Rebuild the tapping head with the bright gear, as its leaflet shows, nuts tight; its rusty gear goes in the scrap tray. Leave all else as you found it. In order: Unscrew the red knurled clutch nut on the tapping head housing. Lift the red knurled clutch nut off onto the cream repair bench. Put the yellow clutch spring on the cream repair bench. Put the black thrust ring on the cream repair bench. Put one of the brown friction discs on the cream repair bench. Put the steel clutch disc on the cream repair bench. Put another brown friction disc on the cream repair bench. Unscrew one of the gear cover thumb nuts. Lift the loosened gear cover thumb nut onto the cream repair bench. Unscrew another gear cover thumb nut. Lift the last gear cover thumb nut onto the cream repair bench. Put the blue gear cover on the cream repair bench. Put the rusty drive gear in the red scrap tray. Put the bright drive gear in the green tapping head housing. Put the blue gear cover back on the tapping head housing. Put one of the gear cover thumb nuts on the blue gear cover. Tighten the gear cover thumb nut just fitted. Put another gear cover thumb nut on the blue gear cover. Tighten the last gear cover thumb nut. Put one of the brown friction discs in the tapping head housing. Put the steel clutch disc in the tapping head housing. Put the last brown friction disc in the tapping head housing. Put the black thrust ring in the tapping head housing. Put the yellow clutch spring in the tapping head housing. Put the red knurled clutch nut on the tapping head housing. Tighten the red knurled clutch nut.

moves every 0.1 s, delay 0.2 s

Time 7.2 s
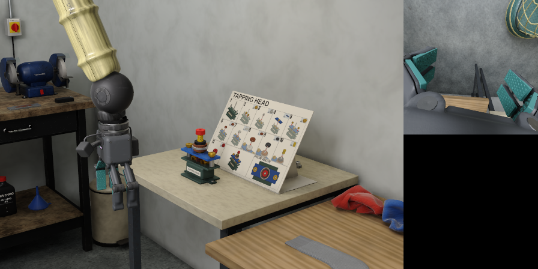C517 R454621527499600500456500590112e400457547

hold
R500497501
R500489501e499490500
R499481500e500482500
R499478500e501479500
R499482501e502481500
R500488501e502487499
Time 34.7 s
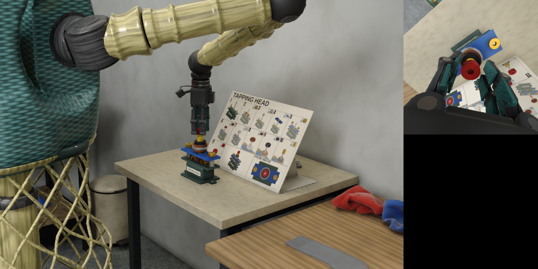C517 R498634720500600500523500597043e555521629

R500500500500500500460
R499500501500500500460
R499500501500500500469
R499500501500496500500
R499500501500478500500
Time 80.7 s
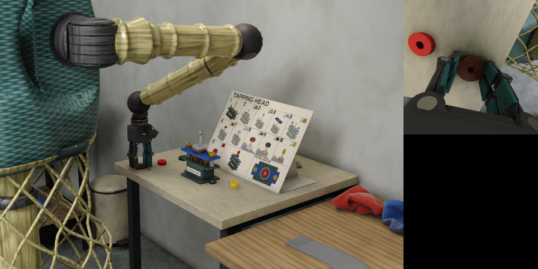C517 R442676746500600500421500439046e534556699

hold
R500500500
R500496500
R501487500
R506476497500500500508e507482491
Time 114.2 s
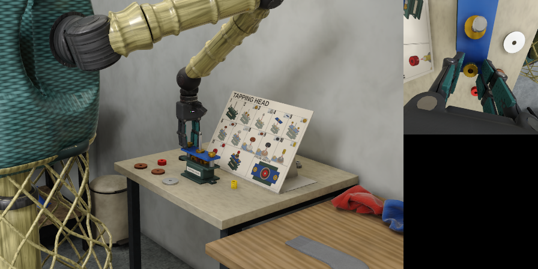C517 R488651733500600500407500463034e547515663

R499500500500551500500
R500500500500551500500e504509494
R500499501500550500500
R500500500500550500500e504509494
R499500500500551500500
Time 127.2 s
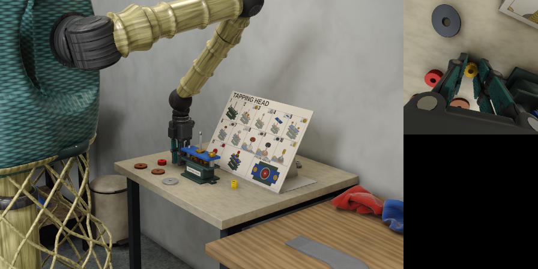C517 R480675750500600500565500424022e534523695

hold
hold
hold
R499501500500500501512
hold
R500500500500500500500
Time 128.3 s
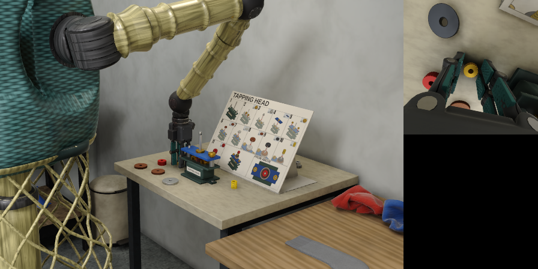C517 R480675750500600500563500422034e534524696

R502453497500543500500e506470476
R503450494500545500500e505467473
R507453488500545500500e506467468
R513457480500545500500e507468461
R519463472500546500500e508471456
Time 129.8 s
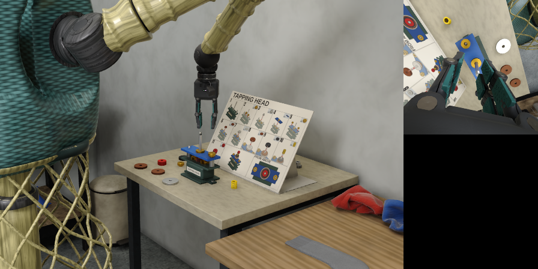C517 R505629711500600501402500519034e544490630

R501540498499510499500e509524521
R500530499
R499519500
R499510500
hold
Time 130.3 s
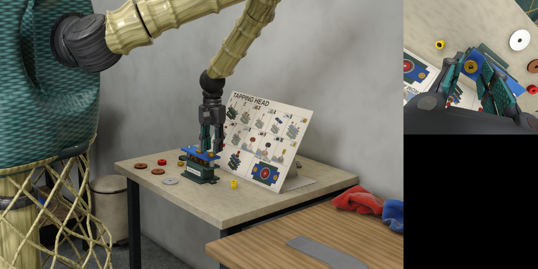C517 R508648707500600499415500552034e548502636

hold
hold
hold
R500500500500500500466
hold
hold
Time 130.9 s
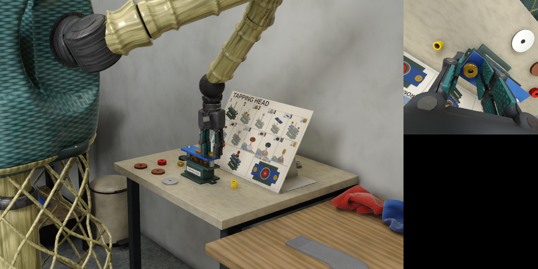C517 R508652707500600500415501552034e549504638

hold
hold
hold
R500500500500490500500
R500499500500469500500e498494504
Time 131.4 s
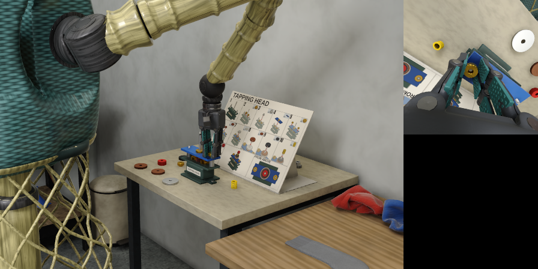C517 R508652707500600499415501552022e549504638

R500499501500454500500
R500499501500449500500e494489511
R500499501500448500500
R500499501500448500500e493488512
R500499500500448500500e493489512
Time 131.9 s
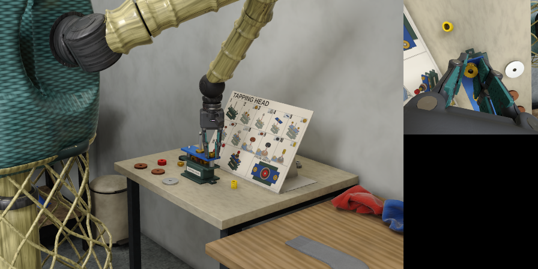C517 R508652707500600500401500485022e547500642

R500499500499448500500e493489512
R500499501499448500500
R500499501500448500500e491489514
R500499501500448500500e492490513
R500499500499449500500
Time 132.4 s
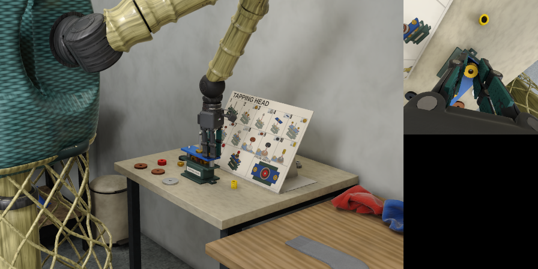C517 R508652707500600501459500409022e543494648

R500499501499449500500e491490515
R500499501499448499500
R500499501500448499500e490490515
R500499501499448499500e491491514
R500499501499449499500
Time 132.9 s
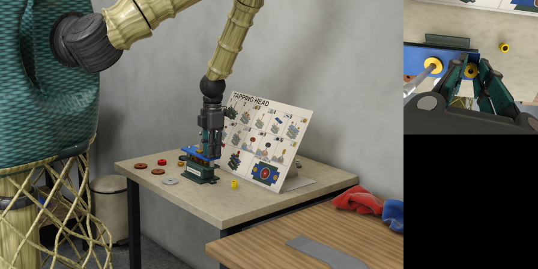C517 R508652707500600501554501416022e539489656

R500499501500449500500e489491515
R500499501500448499500e490491514
R500499501500448499500e490492514
R500499501499448499500e489492515
R500499501499458499500
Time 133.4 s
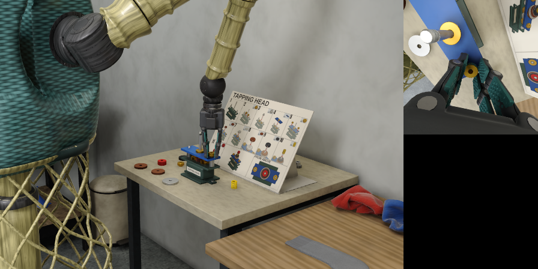C517 R508652707499600500600501498021e533484663

R500499501500479499500
hold
hold
R500499501500500500512
hold
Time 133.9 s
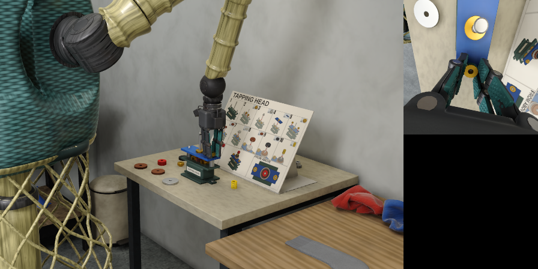C517 R508652707499600500589501545021e530482668

hold
hold
R500500499500503499500
R500500499500520500500e504503495
R499500500500539500500e509506489
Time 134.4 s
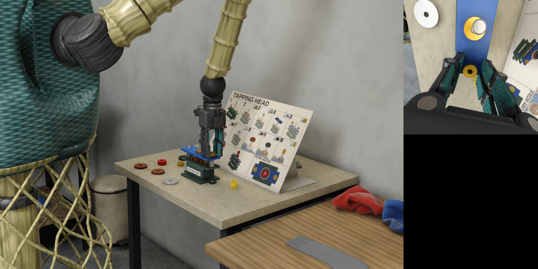C517 R508651707499600500589501545034e530482668

R499500500500548500500
R500500500500550500500e510507486
R500500501501551500500
R500500500501551500500e509508486
R499500499500551500500e510509485
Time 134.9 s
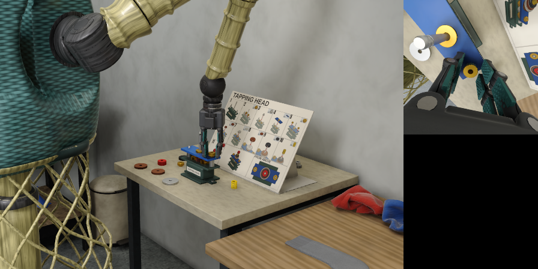C517 R508652707500600500595500469034e534484663

R499500500500551500500
R500500500500550500500e509509486
R500500500500550500500
R499500500500551500500e509510486
R499499501500551500500
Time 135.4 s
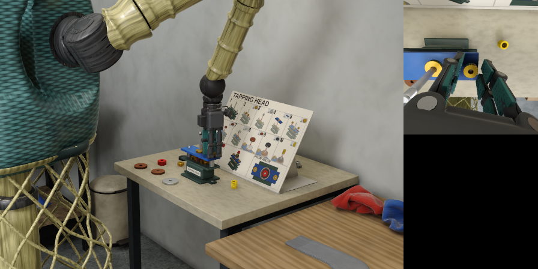C517 R508652707500600500528500404034e539489655

R500500500501551500500e509510486
R500500500501550500500e509511485
R500500500500550500500e508511486
R499500500500551500500
R499500500500551500500e507511488
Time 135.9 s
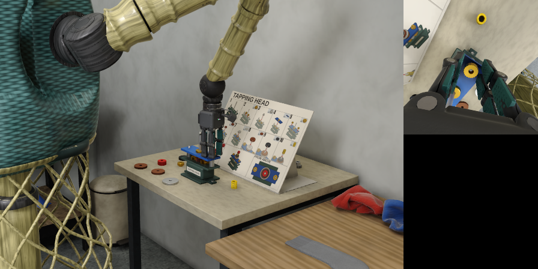C517 R509652707500600500436500423034e543494648

R499500500500550500500
R500500500500550500500e507511487
R500500500500551500500
R500500500501551500500e506511488
R499499501501550500500e506512487
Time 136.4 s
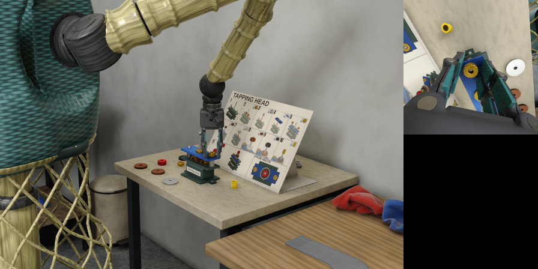C517 R508652707500600500400500509034e547500641

R499500500500550500500
R499500500500551500500e505512489
R500500500500551500500
R500500500500550500500e505512489
R499500500500551500500
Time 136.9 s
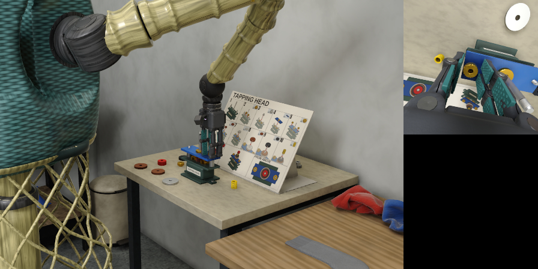C517 R508652707500600500452500587034e550506635

R499500500501548500500e504511490
R500499501501531500500
R500500500500511500500
hold
R499500501500500500466
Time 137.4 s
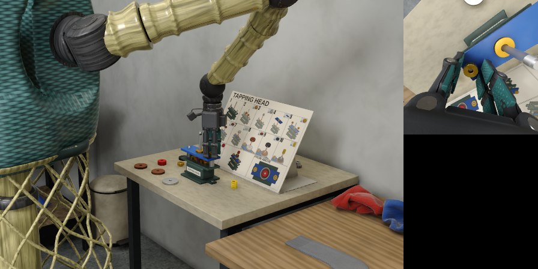C517 R509651707500600500525500597034e552511630

hold
hold
hold
R500499500500497500500
R500499500500480500500e499497501
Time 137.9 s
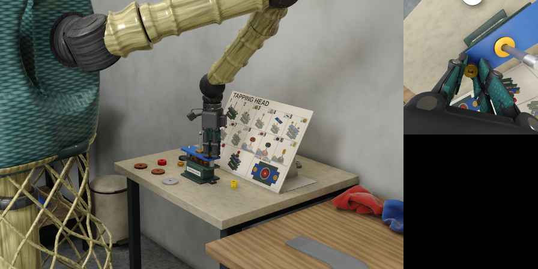C517 R508652707500600500526500597022e552512630

R500499500500461500500
R500499500500452500500e495489511
R500499500500450500500e495489510
R500499500500449500500e495489510
R500499500500449499500e495489511
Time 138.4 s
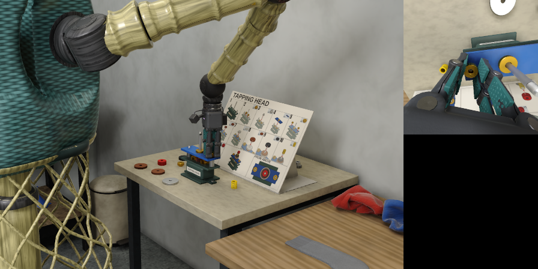C517 R508652707500600500467500594022e551509633

R500499500500449499500e495489511
R500499500500449499500e494489512
R500499500499450499500e494489512
R500499500499450499500
R500499500500449499500e493488513
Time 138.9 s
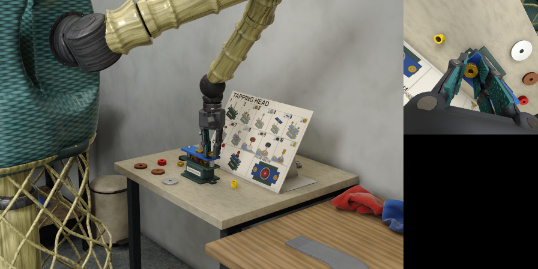C517 R508652707500600500403500526021e548503639

R500499501500449499500e494489512
R500499500500449499500
R500499500500449499500e492489513
R500499501500449499500e493490511
R500499501500450499500
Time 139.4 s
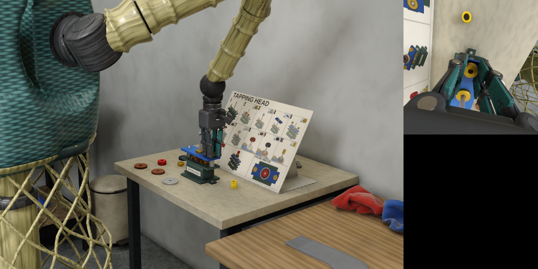C517 R508652707500600500424500435021e545496646

R500499501500450499500e492489514
R500499501500449499500e493491511
R500499501500449499500
R500499501500449499500e491490514
R500499501500449499500
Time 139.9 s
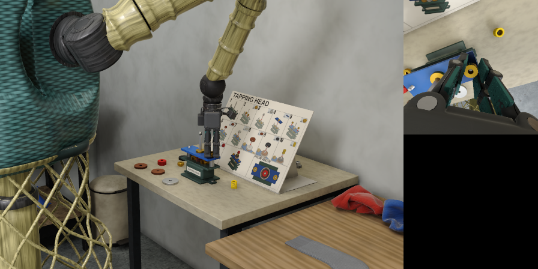C517 R508652707500600500511500401021e541491652

R500499501500450500500e491491512
R500499501500450499500
R500499501500449499500e492492512
R500499501500449499500
R500499501500449499500e491492513
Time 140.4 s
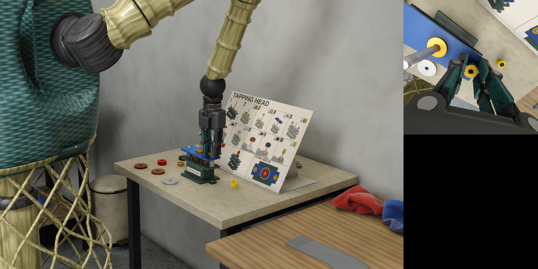C517 R508652707499600500588501453021e536486660

R500499501500449499500e491493511
R500499501500452499500e491493512
R500499501500469499500
R500499501500488499500
hold
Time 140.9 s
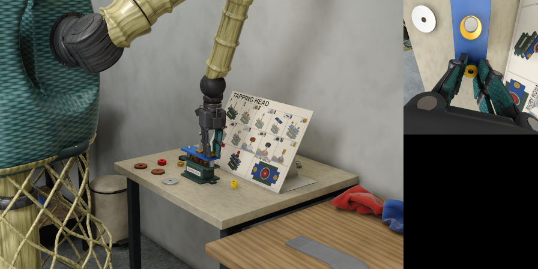C517 R508652707499600500591501541021e531482666

hold
R500499501500501500512
hold
hold
hold
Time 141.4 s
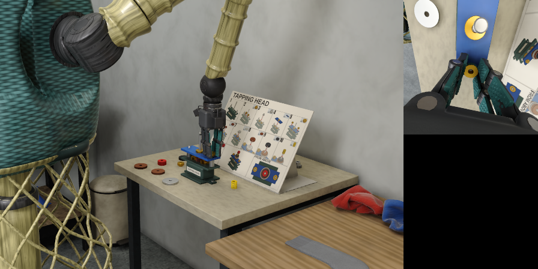C517 R508652707499600500589501545025e530482668

R499499499500502499500
R500500500500519500500e504503494
R500500500500539500500e509506488
R500500499500549500500
R500500499500551500500e509507487
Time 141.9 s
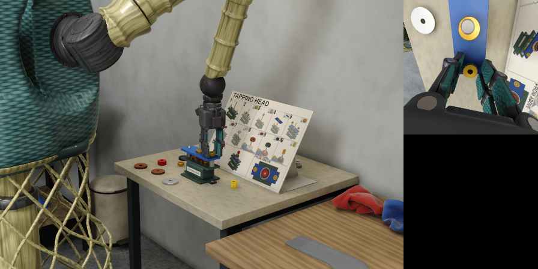C517 R508651707500600500597500526034e531482667

R499500501500551500500e510508486
R499500501500551500500e509508487
R500500500501551500500e509508487
R500500500501550500500e509508486
R499500500500550500500e509509487
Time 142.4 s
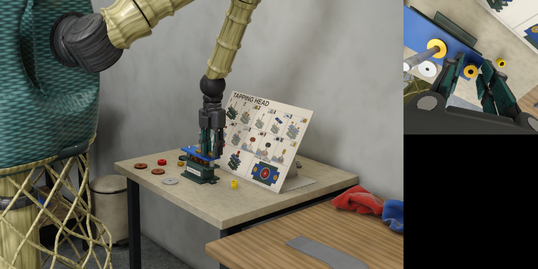C517 R508651707500600500576500435034e536486660

R499500500500551500500
R500499500500551500500e508509487
R500500500500550500500e509510486
R500500500500550500500
R499500500500551500500e507510488
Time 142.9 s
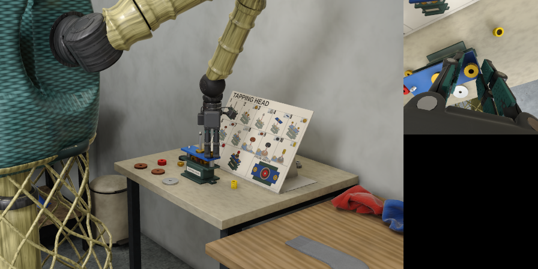C517 R508651707500600500489500401034e541491652

R499500500500551500500e508512485
R499500500500551500500
R500499500500551500500e507510488
R500500500500550500500
R499500500501550500500e506512488
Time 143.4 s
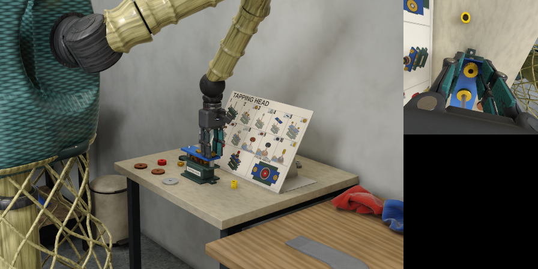C517 R508651707500600500412500453034e544496646

R499500500501551500500e506513487
R500500500500551500500e506512488
R500500501500550500500
R499500500500550500500e505511490
R499500500500551500500
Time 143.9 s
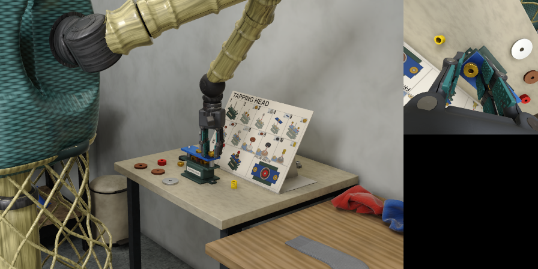C517 R509651707500600500411500546034e548502639

R500500500500551500500e506512488
R500500501500550500500
R500500500500550500500e505512489
R499500500500548500500
R499499500501531500500
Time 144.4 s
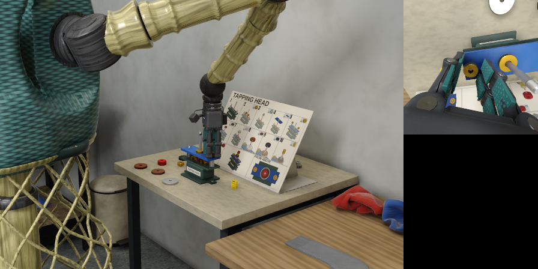C517 R509651707500600499488501599034e551508634

R499500500501511500500
R499500500500502500500
R500500501500500500466
hold
hold
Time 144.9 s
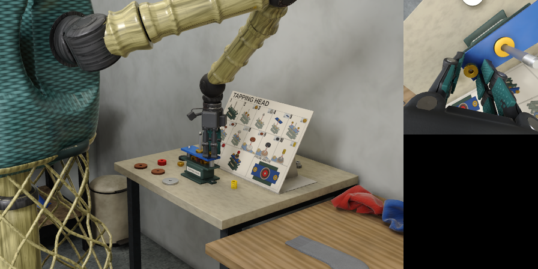C517 R508651707500600500526500597034e552511631

hold
R499499500500498500500
R499499500500481500500e498497503
R499499500500460500500e497493507
R500499500500451499500
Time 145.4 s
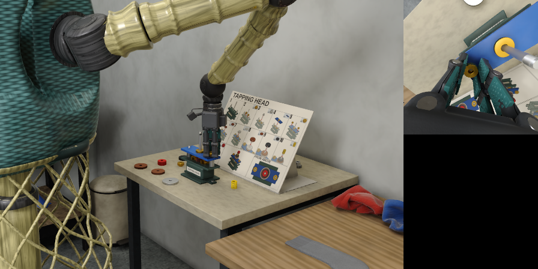C517 R508651707500600500524500597022e552511631

R500499500500450499500e495489510
R500499500499450499500e495490511
R500499500499449499500
R500499500500449500500e494489512
R500499500500449499500e495490510
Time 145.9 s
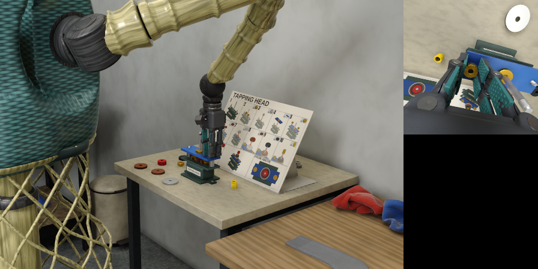C517 R508651707500600500434500575022e550506635

R500499500500449499500e495490510
R500499500499449500500
R500499500499450499500e493489513
R500499501500450499500
R500499500500449499500e493489513
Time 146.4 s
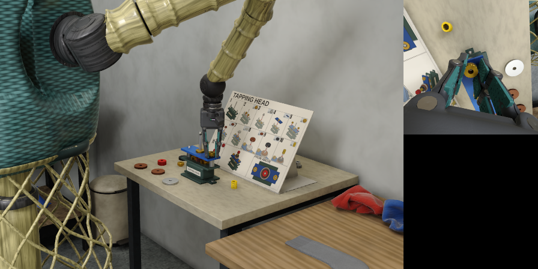C517 R508651707499600500400499497022e547499642

R500499500500449499500e493489513
R500499500500449499500e493490512
R500499501500449499500e492490512
R500499501500449499500
R500499501500449499500e492490513
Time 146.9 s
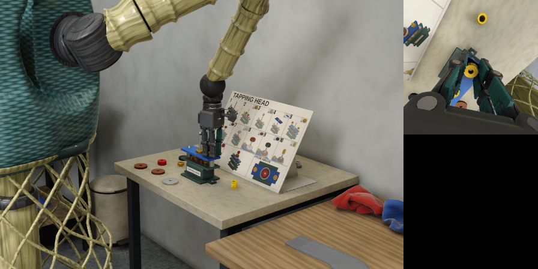C517 R508651707500600500454500411022e543494648

R500499501500449499500
R500499501500449499500e492491512
R500499501500450499500
R500499501500450500500e492491512
R500499501500449500500
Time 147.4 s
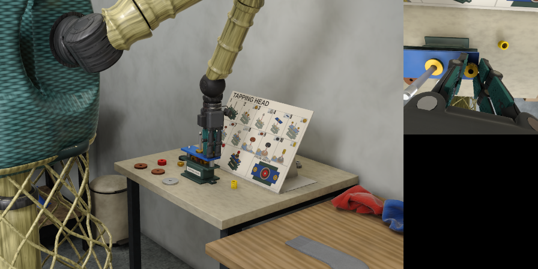C517 R508651707500600500548500412022e539489655

R500499501500449499500e492492512
R500499501500449499500
R500499501500450500500e491492511
R500499501500450500500
R500499501500452500500e492494510
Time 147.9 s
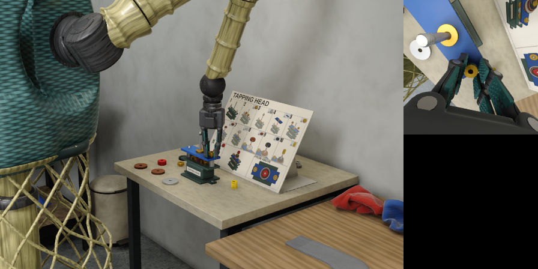C517 R508651707499600500600501490022e534484662

R500499501500468499500
hold
hold
R500499501500500500512
hold
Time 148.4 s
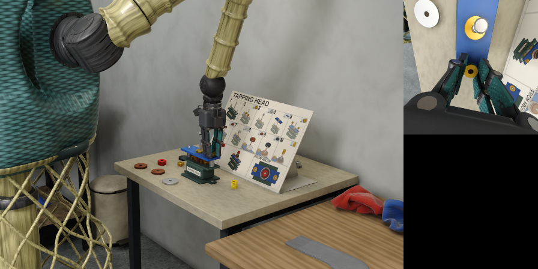C517 R508651707500600500589500545022e531482667

hold
hold
R499500500500503500500
R500500500500520500500e504503495
R500500500500539500500e508505490
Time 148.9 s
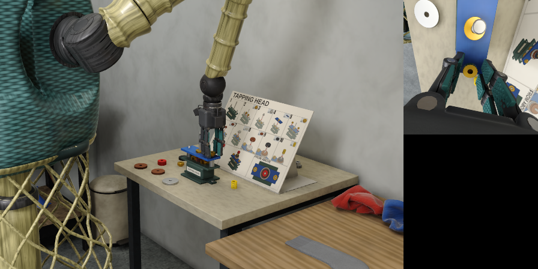C517 R508651707500600500589500545034e531482667

R500500499500548500500e509506488
R500500499500551500500e509507488
R499499500500551500500e508507487
R499499501500551500500e508507487
R500500500500551500500e508508488
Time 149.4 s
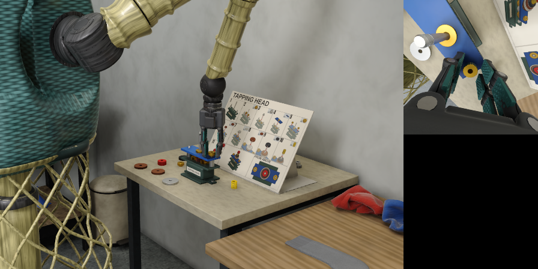C517 R508651707499600500595500469034e534484662

R500500500500550499500e509508488
R500500500500550499500
R499500500501551500500e508509487
R499500500501551500500
R499500500500550500500e508510487
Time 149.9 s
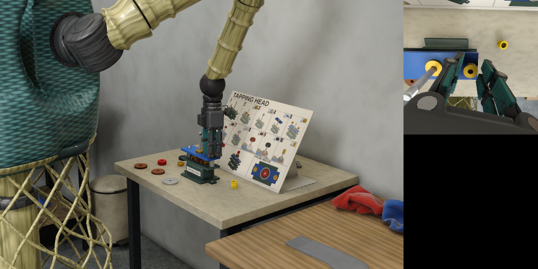C517 R509651707500600500528500404034e539488655

R500500500500550500500
R500500501501551500500e508510487
R499500500500551500500
R499500500500551500500e508511488
R500500500500550500500
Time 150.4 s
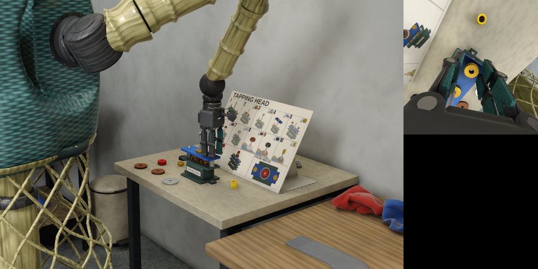C517 R508651707500600500436500423034e543494648

R500500500501551500500e507510487
R499500500501551500500
R499500500500550500500e506511488
R500500500500550500500
R500499501500551500500e506511488
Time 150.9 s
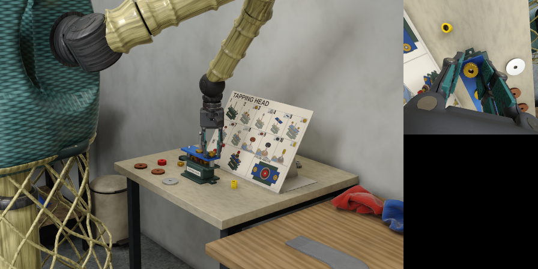C517 R508651707500600500400500500034e547499642

R499499500500550500500
R499500500501550500500e505511489
R500501500501551500500
R500500500500551500500e505512489
R499499500500551500500
